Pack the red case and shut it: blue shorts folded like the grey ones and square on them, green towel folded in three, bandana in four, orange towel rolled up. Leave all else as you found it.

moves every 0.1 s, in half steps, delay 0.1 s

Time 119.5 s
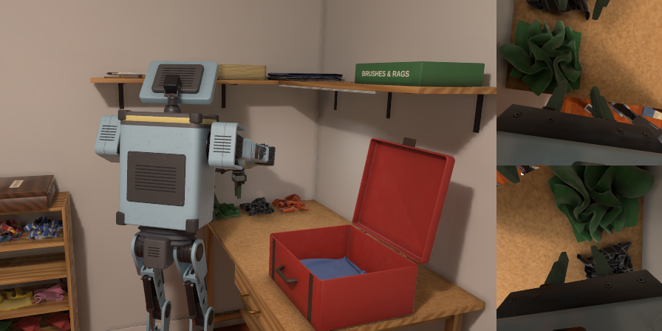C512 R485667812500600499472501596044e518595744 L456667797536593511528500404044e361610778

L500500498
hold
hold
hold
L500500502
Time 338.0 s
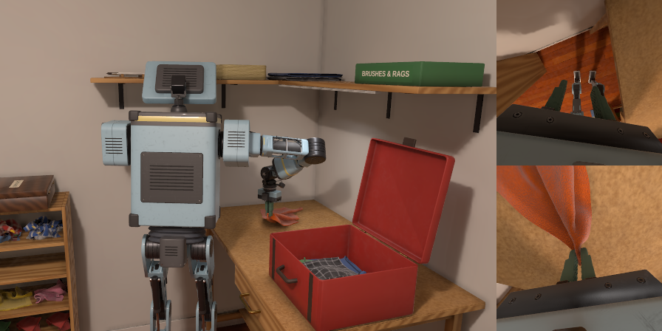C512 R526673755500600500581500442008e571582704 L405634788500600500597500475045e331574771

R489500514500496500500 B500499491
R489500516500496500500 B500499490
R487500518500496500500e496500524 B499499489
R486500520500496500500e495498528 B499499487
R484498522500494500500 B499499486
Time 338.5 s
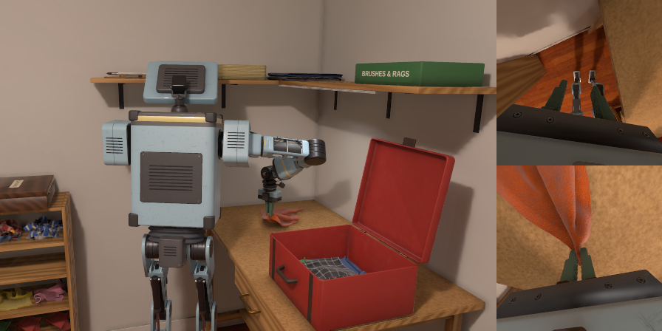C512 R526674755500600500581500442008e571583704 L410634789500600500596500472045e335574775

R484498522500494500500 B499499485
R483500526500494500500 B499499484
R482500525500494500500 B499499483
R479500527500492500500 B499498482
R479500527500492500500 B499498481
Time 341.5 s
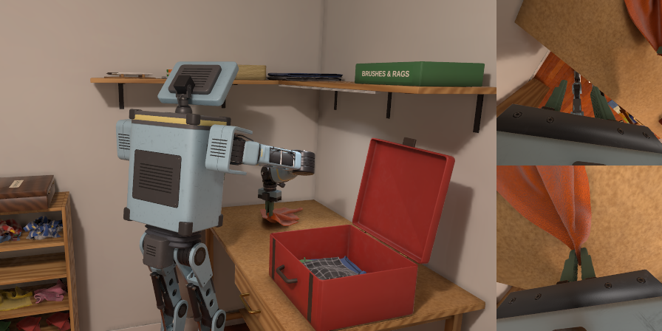C512 R525673755500600500581500442008e557593689 L463633779500600500571500429045e391574803

R481500527500494500500e484496532 B498499482
R483500526500494500500 B498499483
R482498525500494500500 B499498484
R484498524500494500500 B499498484
R486502522500494500500 B499499485
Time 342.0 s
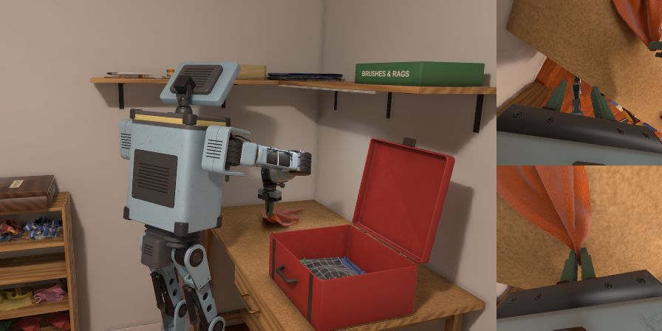C512 R525673755500600500581500441008e553593687 L469633775500600500566500425045e399574804

R487500518500494500500 B499499487
R485498518 B500499488
R489500516500496500500 B500499489
R491502515 B499499490
R492500513500496500500 B499499492
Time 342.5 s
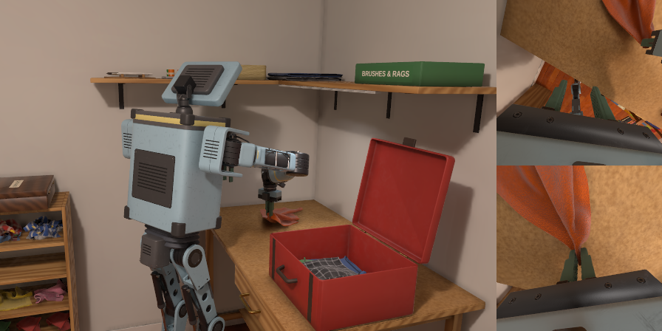C512 R526674755500600500581500441008e550594686 L474633773500600500562500421045e405574805

R492498511 B499500493
R492498509500498500500 B500500494
R495500507 B500500495
R497502506 B500500496
hold
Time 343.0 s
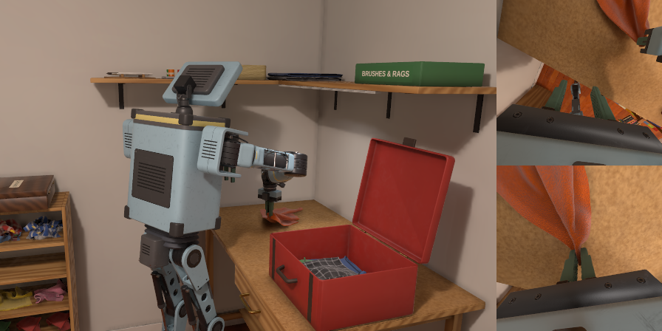C512 R526673755500600500581500441008e549594685 L476634772500600500560500420045e407574805

R500498500500498500500
R500498500
R500500500
hold
hold
hold
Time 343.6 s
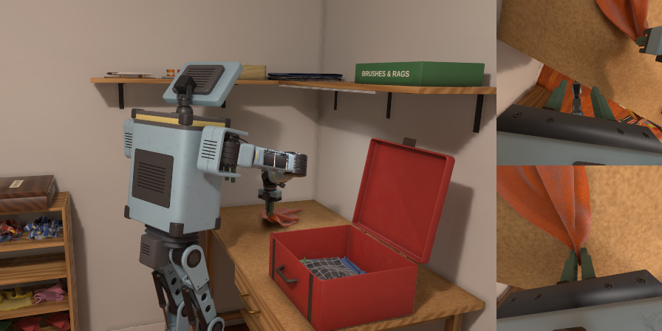C512 R526673755500600500581500442008e549594685 L476633771500600500560500420045e407574805

R503500494 L502508514500514500500
R506500491500498500500 L504516527500530500500
R506502489 L505520531500536500500
R506500489500498500500 L505520531500536500497
R506500489500498500500 L505520531500534500500
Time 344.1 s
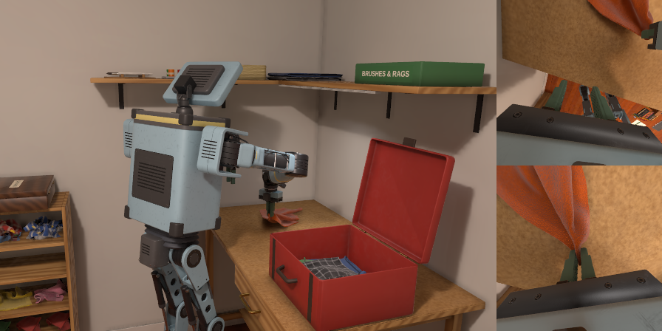C512 R527674752500600500582500443008e550594683 L477637778500600500538500408042e406576806

R506500489500498500500 L504518533500534498500
R506502489500498500500 L504518533500534498500
R504502489500498500500 L503520531502534500500
R504500489500498500500 L503520531502534500500
R506500489500498500500 L505518531500534500500
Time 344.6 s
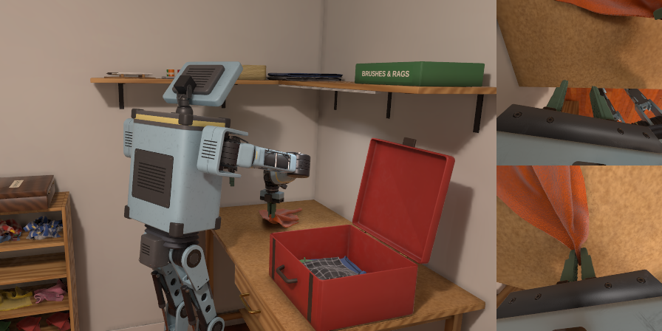C512 R528674749500600500583500445008e552594680 L478643787500600500506500400042e404579806

R506500491500498500500 L504518533500534500500e498502500
R506502491 L505520531500534500500
R506500489500498500500 L505518531500534498500
R504502487 L505520531500534498497
R506500489500498500500 L504518533502534500500
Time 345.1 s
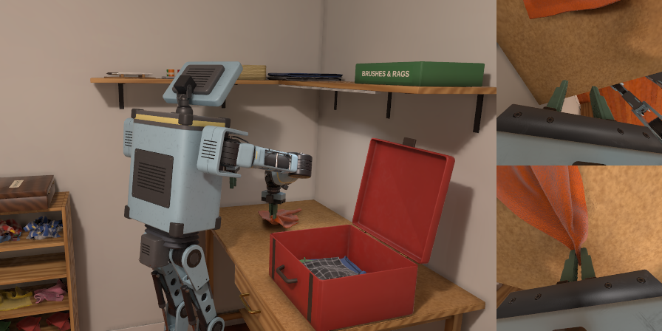C512 R530674746500600500584500446008e553593677 L479648796500600499473499404039e404581806

R506500489 L505520531502536500500
R506500489500498500500 L505520531500536500500
R506500489500496500500 L503520531500534500500
R506500489 L503518531500534498500
R506502491 L505518531500534498500e506502499
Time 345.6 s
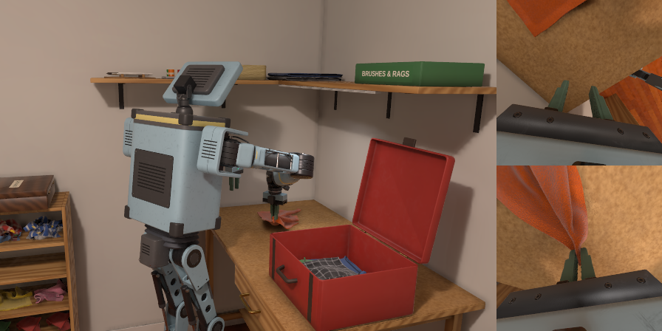C512 R532674743500600500586500448005e555593674 L480653804500600499443500418039e405584805

R506502491498498500500 L504518533502534500500
R506500489 L505518531502534500497
R506500489500498500500 L505520531500534500500
R506502487500498500490 L505520531500534500500
R506502487500498500500 L504518533500536498500
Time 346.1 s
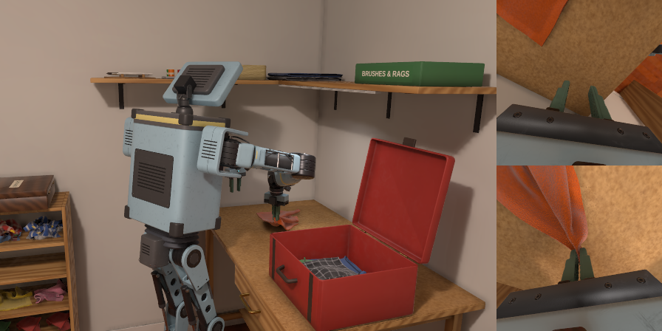C512 R533675740500600500587500450005e556593672 L482659813499600500419499441036e408586804

R504500489500496500500 L505518531500536498500
R504500489 L505520531502534500500
R506500491500498500500 L503518529502532500500
R505500495 L503510519500520500500
hold
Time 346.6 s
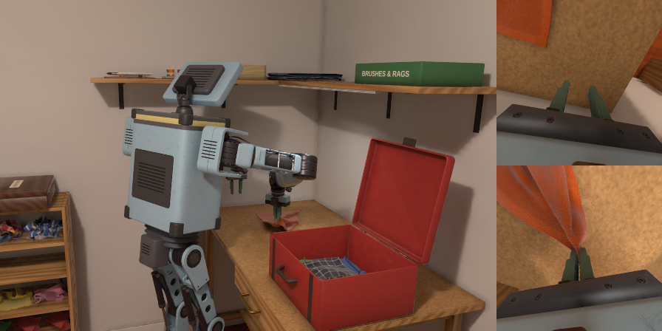C512 R535675738500600500588500452005e557592669 L483663821500600500406500467036e411589803

hold
L498500500
hold
R498500502
R498500502500498500500 B500500498
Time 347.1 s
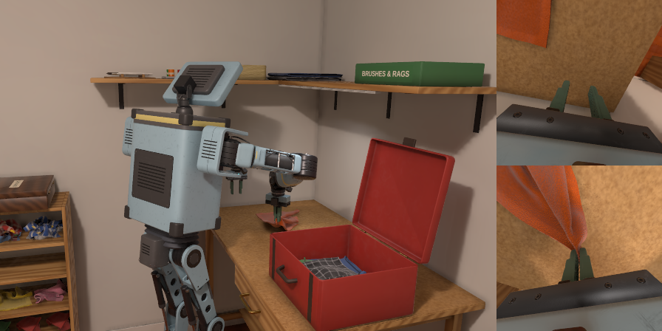C512 R534675738500600500588500452005e557592669 L483663821500600500406500467036e411589803

R497500504 B501500496
R495500505500498500500 B501501494
R494500509500496500500 B501501493
R492500511500496500500 B501501492
R492500511500496500500 B501501490
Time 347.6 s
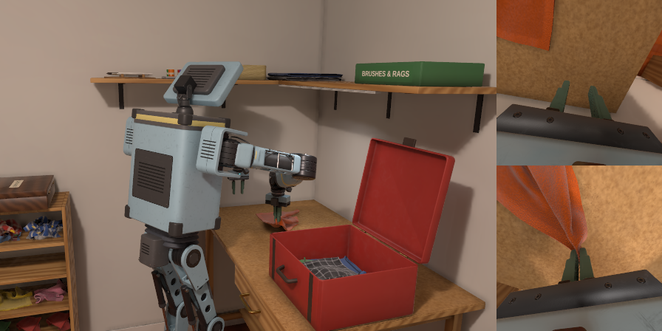C512 R534675738500600500588500452005e556593669 L486663820500600500405500469036e414589804

R492500511500494500500 B501501489
R490500512500494500500 B502501487
R489500516500494500500 B502501486
R489500518500494500500 B502501485
R487500518500494500500 B502501484
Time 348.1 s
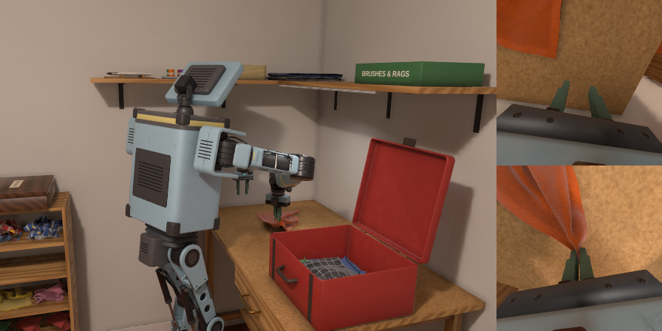C512 R535675738500600500588500452005e554593668 L493663819500600500403500474036e420589805

R485500518500494500500 B503502483
R484500520500492500500 B503502482
R484500524500492500500 B503502481
R484500522500492500500 B502502479
R482500521500490500500 B502502479
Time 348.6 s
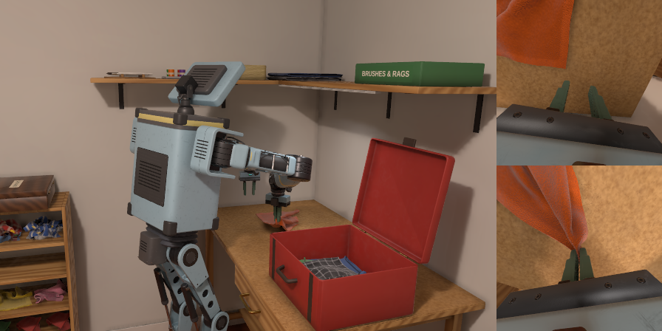C512 R534675738500600500588500452005e550594667 L503663816500600500402500481036e429589808

R482498523500490500500 B503502478
R482498525500492500500 B504502477
R483500526500492500500 B503502477
R482502525500490500500 B503502477
R478500525500490500500 B503502476
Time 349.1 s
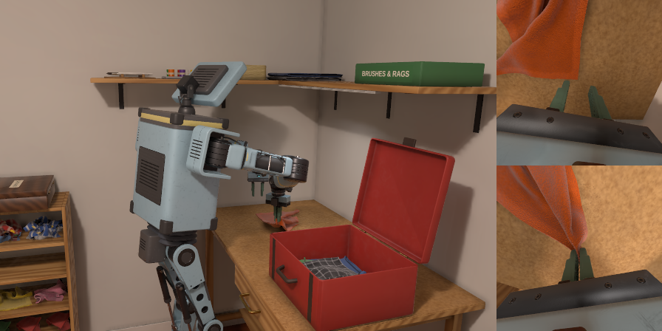C512 R535675738500600500588500452005e546595666 L514663811499600500401499490036e440589809

R479500527500490500500 B504502476
R481500527500490500500 B504502476
R482500525500490500500e491494529 B503502476
R480500525500490500500 B503502476
R479498527500490500500 B503502476
